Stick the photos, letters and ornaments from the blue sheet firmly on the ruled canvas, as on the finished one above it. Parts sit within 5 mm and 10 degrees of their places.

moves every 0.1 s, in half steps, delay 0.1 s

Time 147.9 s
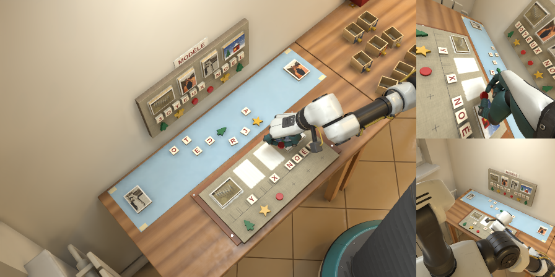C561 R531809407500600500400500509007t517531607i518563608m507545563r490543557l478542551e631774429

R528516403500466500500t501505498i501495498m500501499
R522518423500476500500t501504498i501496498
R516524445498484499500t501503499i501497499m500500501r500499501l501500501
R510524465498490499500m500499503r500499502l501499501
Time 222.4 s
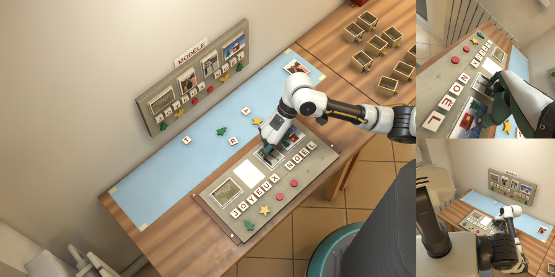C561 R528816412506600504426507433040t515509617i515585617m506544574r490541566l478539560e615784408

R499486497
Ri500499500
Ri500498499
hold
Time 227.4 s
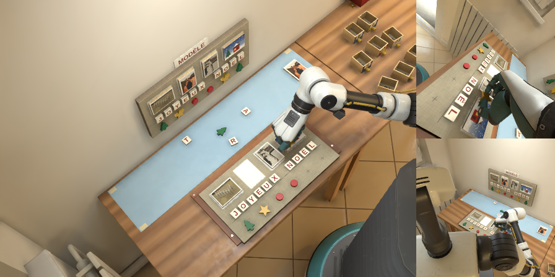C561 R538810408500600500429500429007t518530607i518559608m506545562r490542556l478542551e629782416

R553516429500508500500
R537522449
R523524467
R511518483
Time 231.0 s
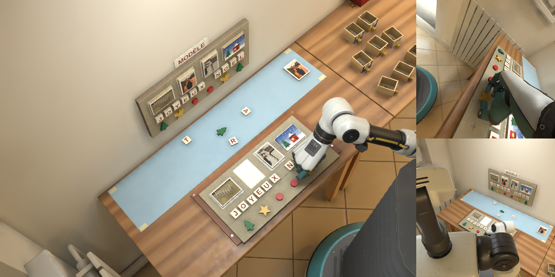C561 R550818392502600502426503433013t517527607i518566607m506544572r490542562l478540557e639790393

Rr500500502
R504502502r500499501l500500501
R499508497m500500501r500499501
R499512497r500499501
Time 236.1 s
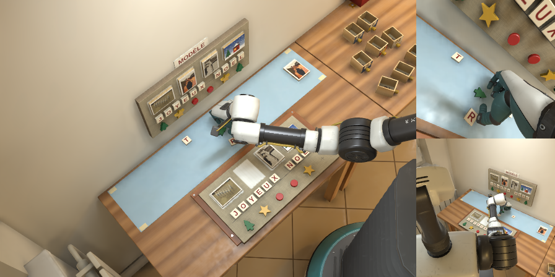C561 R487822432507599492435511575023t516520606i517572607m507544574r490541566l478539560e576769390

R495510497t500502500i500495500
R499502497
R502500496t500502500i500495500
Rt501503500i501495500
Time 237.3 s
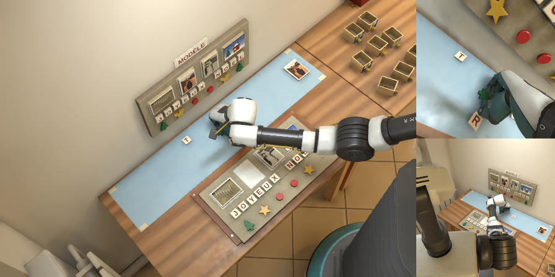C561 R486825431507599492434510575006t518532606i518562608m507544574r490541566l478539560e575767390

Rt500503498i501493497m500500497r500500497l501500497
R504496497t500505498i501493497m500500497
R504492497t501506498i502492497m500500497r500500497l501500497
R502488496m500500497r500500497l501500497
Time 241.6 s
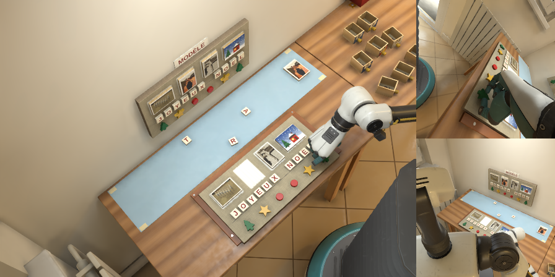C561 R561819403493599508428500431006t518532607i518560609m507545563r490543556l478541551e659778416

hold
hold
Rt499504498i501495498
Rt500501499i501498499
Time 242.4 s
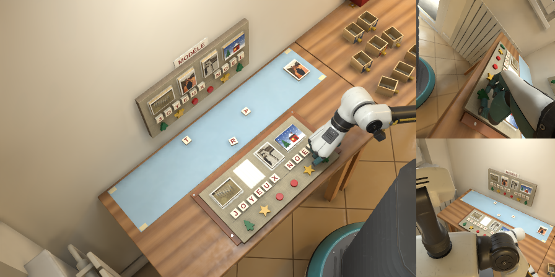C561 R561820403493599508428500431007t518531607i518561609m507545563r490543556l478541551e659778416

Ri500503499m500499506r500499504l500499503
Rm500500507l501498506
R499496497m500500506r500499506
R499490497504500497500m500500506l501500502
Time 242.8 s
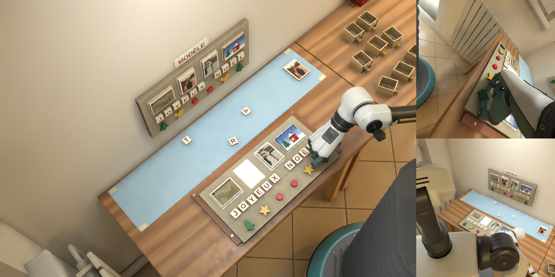C561 R561820403493599508428500431012t518528607i517566608m507544568r490541559l478540554e659778416

R502484501506502494500r500499505l500500502
R510486508507502492500r500500502
R520492513507500492500r500500502l500500502
R518498510506500494500l500500502
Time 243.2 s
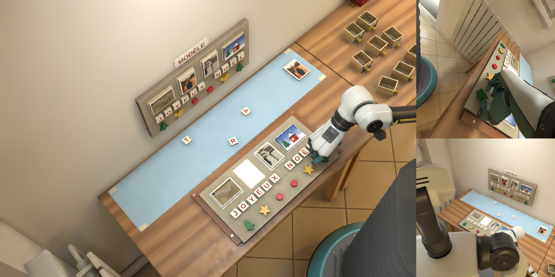C561 R562818404496599511427504432012t518528607i518566608m507544574r490540565l478539557e658778416

R507500504
R499504497l501500501
R496510498
R499514497
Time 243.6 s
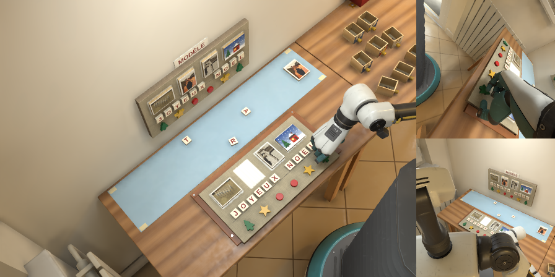C561 R564818406498599513427508432012t518528607i518566608m507544574r490540566l478539559e659776418

R500514500
R502514501
R502510501i499502503
R502504501i499503504
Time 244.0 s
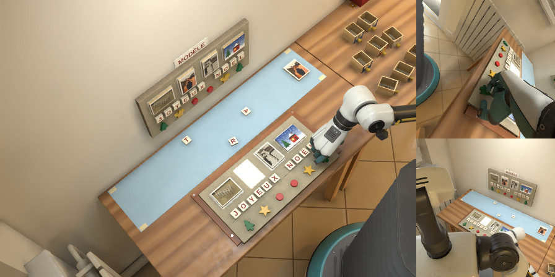C561 R564819405497599513427507432011t518528607i518564605m507544574r490540566l479539559e659777417

R502498501
R502492501i499503504
R500488500i499503504
R498490499
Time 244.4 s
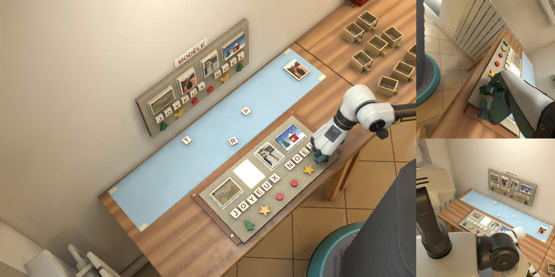C561 R564819406498599513427507432012t518528607i517565608m507544574r490540566l479539559e660776418

Ri500501500
R499496497i500499498
hold
Ri500499498
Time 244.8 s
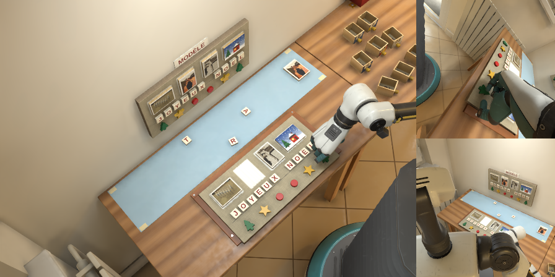C561 R564817406498599513427508432013t518528607i517567609m507544574r490540566l479539559e659776419

R498494499t498490500i499511499
R498488499t497483508i498515507
R490478497t496485509
R480466496t498491507i499508507
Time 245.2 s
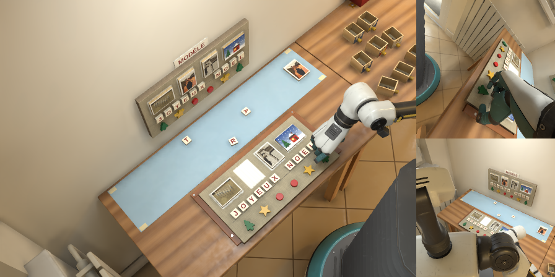C561 R564816406498599513427508432030t516516611i516578612m507544574r490540566l479539559e659775420

R464458512t500496503i500505503
R453456545497500501500
R451464581496502500500
R458476605494502499500t500499500
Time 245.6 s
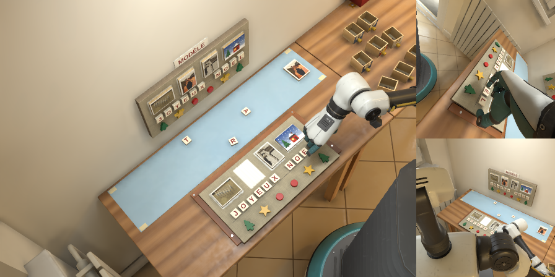C561 R557808411498599512427507432040t515509616i515585617m507544574r490540566l479539559e653772428

R465488613494502499500
R471494619496502500500
R474500623496502500500
R479504625494502499500
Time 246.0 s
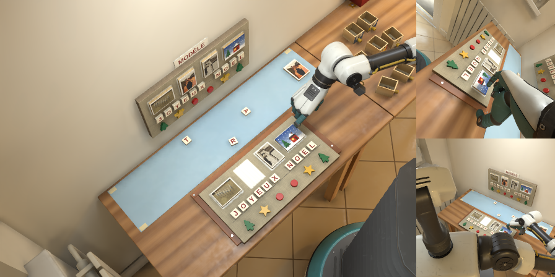C561 R551807435499600508426505433041t515509616i515585617m507544574r490540566l479539559e647748449

R484510626493504501500
R490514627494504499500
R494518624496502500500
R499520618496502500500
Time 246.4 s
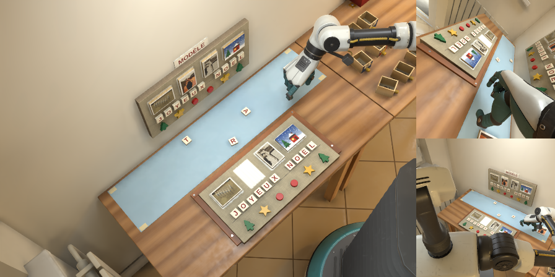C561 R548809461500600503425502434041t515509616i515585617m507544574r490540566l479539559e640746451

R507522609
R513524596498502499500
R519526579498500499500
R521524553
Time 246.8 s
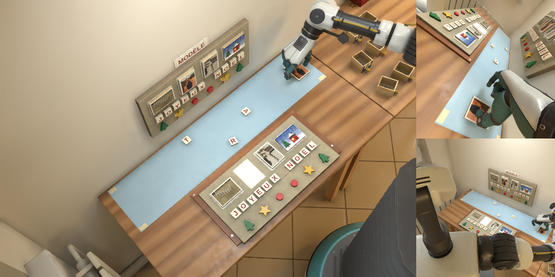C561 R549814482499600500424500435041t515509616i515585617m507544574r490540566l479539559e626752448

R520516529501500498500
R514506512
hold
hold
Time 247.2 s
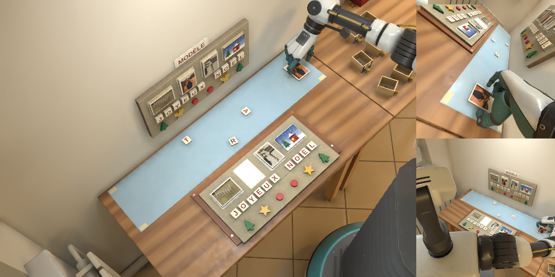C561 R552818488500600500424500435041t515509616i515585617m507544574r490540566l479539559e618752447

hold
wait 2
R505494496
hold
hold
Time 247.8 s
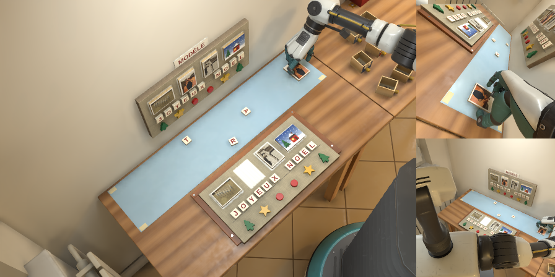C561 R552818488500600500424500435041t515509616i515585617m507544574r490540566l479539559e619752447

hold
R496510500
R488522500500498500500
R489524496
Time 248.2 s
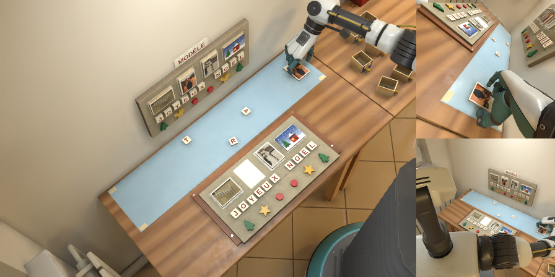C561 R552819489500600500424500435041t515509616i515585617m507544574r490540566l479539559e618752447

R494514494
hold
hold
hold
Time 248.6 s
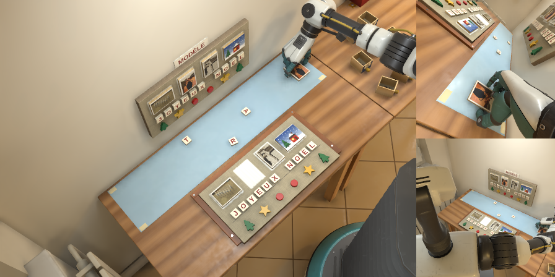C561 R550822489500600500425500434041t515509616i515585617m507544574r490540566l479539559e611752445

hold
R502502496t500503497i500495493
R503508495t500505493
R501510494t501505493i500498498
R502510496t501504494i500502504
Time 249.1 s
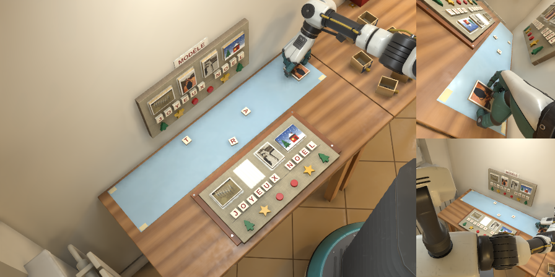C561 R550823488500600500425500434036t515512613i515582612m507544574r490540566l479539559e610752444

R504504497t501501499i500500503
Rt499504502i500493498r500500499l500500499
Rt500508502i501488496m500500497r500500497l500500497
Rt500512500i502484495
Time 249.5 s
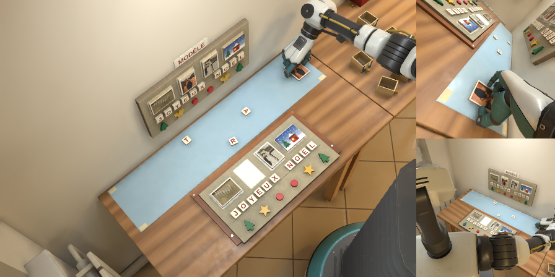C561 R550824488499600500425499434033t516515609i515582612m507544574r490540566l479539559e608752444

R504500497t501513499m500500497r500500497l501500497
R504498497m500500497r500500497l501501498
R504496497m500500497l501501498
R504494497m500500497r500500497l500500498
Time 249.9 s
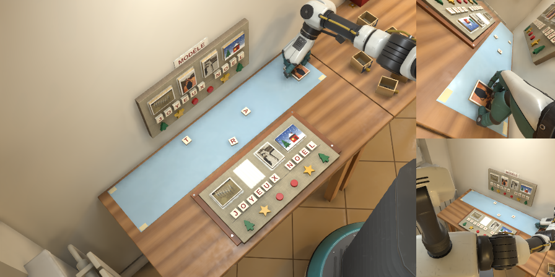C561 R550824488500600500425500434032t515515610i515580611m507544570r490540562l479540556e608752444

R504488497
R504484497t500512498m500500497r500501497l500500498
R505480496
R503478495
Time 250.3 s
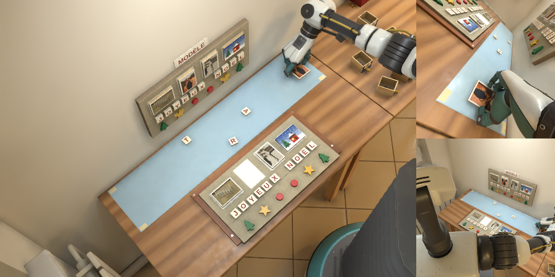C561 R550823489500600500425500434031t515515611i516578610m507544567r490540559l479540553e610752445

R499466490t501514497i502489497m500501498r499501498l500501499
R494456481
R485446457
R475444434
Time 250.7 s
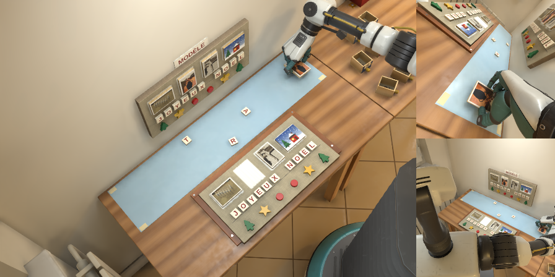C561 R549818487500600500425500434032t515515611i516578610m507545564r490542557l478541552e616752446

R463450409i501489497m500500499r500501499l500501499
R456460394
R451470386
R449476385
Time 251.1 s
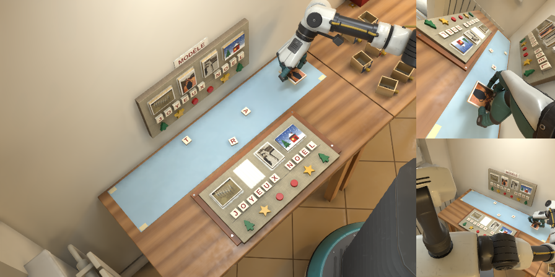C561 R543808472500600501425501434032t515515611i516578610m507545563r490542556l478542551e626753447

R450482388
R449486385
R449490385
R449494385
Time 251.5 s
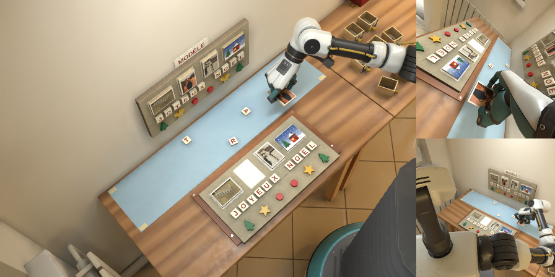C561 R532805449500600500425500434032t515515611i516578610m507545563r490543556l478542551e623763440

R449496385
R451500386
R449502385
R450506388
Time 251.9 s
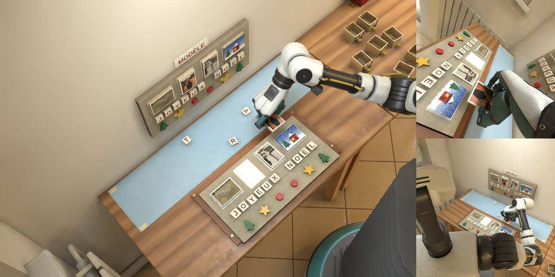C561 R522805426500600500425500434032t515515611i516578610m507545563r490543556l478542551e612775423

R451510389
R454514393
R461516405
R466520420
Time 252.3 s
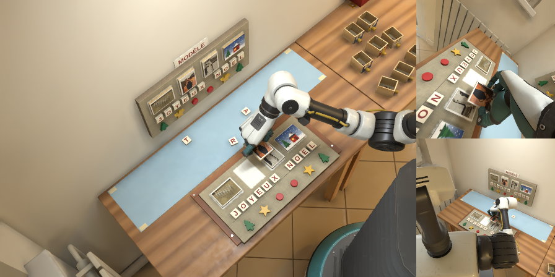C561 R511807404500600500425500434032t515515611i516578610m507545563r490543556l478542551e600782399

R476522444
R485522465
R495516484
hold
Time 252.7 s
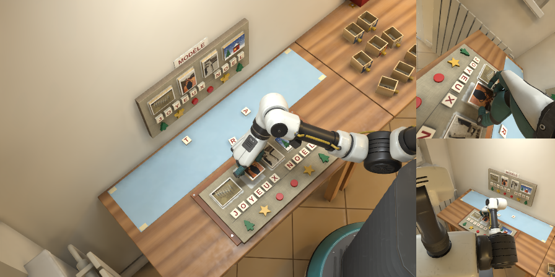C561 R506812392500600500425500434032t515515611i516578610m507545563r490543556l478542551e595783386

hold
hold
R500514496504504493500
R501528494507508488500
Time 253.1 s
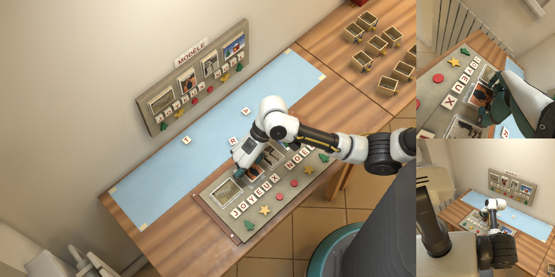C561 R506813392500600500425500434032t515515611i516578610m507545563r490543556l478542551e595783386

R501528494506508489500
R501514498t502514496i501489498
hold
hold
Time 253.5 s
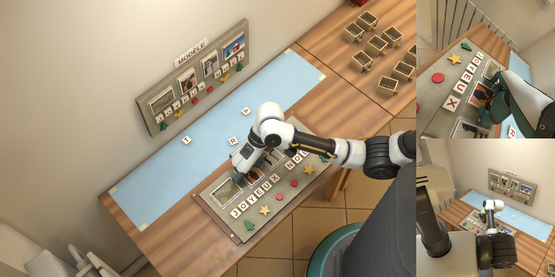C561 R506819391506600503422507437032t515515611i515578610m507545563r490543556l478542551e593782383

hold
hold
Rt501507499i501494499
Rt499500500i500499500
Rt500498504i500502504
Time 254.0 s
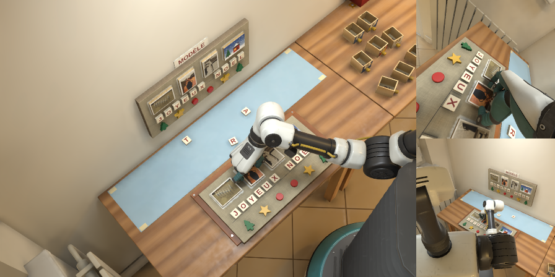C561 R506819391506600503422507437032t516515611i515578610m507545563r490543556l478542551e594782383

Rt499497506i500503506
Ri500503505
Rt498499503
hold
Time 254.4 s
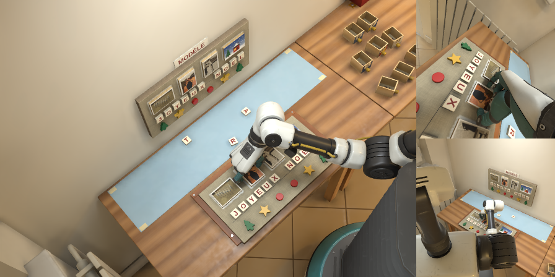C561 R506818391506600503422507437037t515511616i515581616m507545563r490543556l478542551e593782383

Ri500501501
R501492498i500502501
R501480498t501500500
R507472504t502500500
R521474516t502499499i500501500m500499505r500500503l501498503
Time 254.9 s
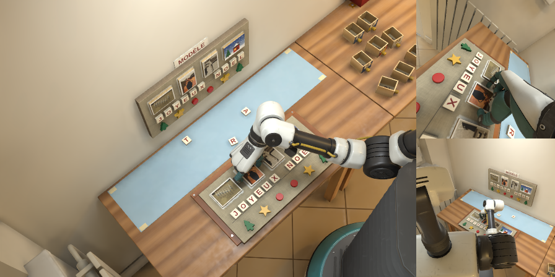C561 R506817391506600503422507437037t514511617i515582617m507545563r490543556l478542551e593782383

R533484527501500498500t501498499i500501500m500499506r500499504l500499503
R536494531i500502500m500500506r500498507l501498505
R528500524m500500506r500499504l500499503
R514502512m499500505r500500504
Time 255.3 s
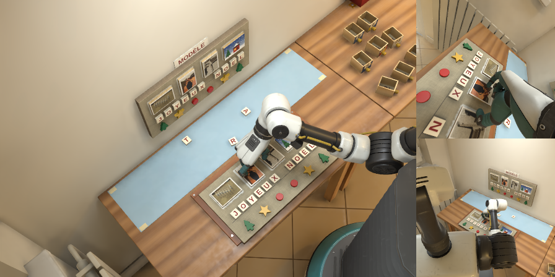C561 R511814396507600503422507437039t516510616i515584617m507544568r490541560l478541554e597783388

R504504502m499499504r500500502l500500502
R501506498m500500502r500500502
R501510498r500500502
R501512498l501500502
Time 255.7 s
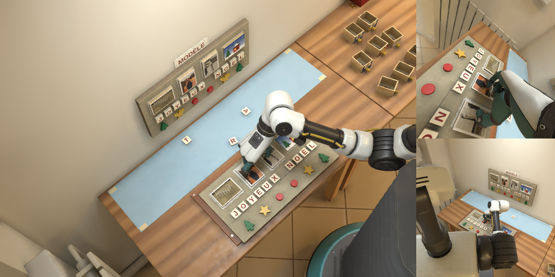C561 R512815398507600503422507437040t516509616i515585617m506543574r490541564l478540557e599784389

R504512497
Rr500499501
R504506500l500499501
R503500499i499502502
